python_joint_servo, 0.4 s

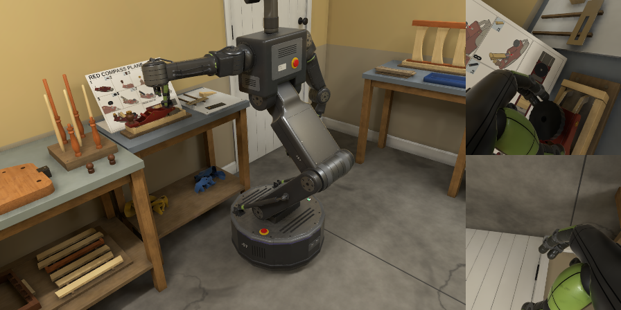R joints -11 26 -69 50 -68 -64 -11, 181 -361 435, 81 -59 4, 15 13 -98, 70, tips 15 5 124, 24 89 125, 6 90 126, -10 40 66, -22 39 60. L joints 100 78 -108 112 91 -46 -4, 446 313 865, -2 1 -100, -81 59 2, 61, tips 15 -9 125, 24 -85 126, 6 -84 125, -10 -40 66, -22 -40 58. Torso joints 342. Base. Camera -1033 1173 1443, 67 -57 -48, -68 -73 -7
right.servo_j([-0.185, 0.450, -1.211, 0.878, -1.190, -1.111, -0.194])
right.gripper.move(0.070)
right.move_thumb(0.015, 0.005, 0.124)
right.move_index(0.024, 0.089, 0.125)
right.move_middle(0.006, 0.090, 0.126)
right.move_ring(-0.010, 0.040, 0.066)
right.move_little(-0.022, 0.039, 0.060)
left.servo_j([1.741, 1.367, -1.891, 1.954, 1.586, -0.795, -0.063])
left.gripper.move(0.061)
left.move_thumb(0.015, -0.009, 0.125)
left.move_index(0.024, -0.085, 0.126)
left.move_middle(0.006, -0.084, 0.125)
left.move_ring(-0.010, -0.040, 0.066)
left.move_little(-0.022, -0.040, 0.058)
torso.move(0.342)
base.move(0.000, 0.000, 0.000)

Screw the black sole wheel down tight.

right.servo_j([-0.185, 0.451, -1.210, 0.880, -1.190, -1.111, -0.195])
right.move_thumb(0.015, 0.004, 0.125)
right.move_index(0.024, 0.089, 0.126)
right.move_little(-0.021, 0.039, 0.060)
left.servo_j([1.760, 1.333, -1.923, 2.149, 0.993, -1.001, 0.982])
left.move_thumb(0.016, -0.008, 0.124)
left.move_index(0.023, -0.085, 0.126)
left.move_little(-0.021, -0.039, 0.060)
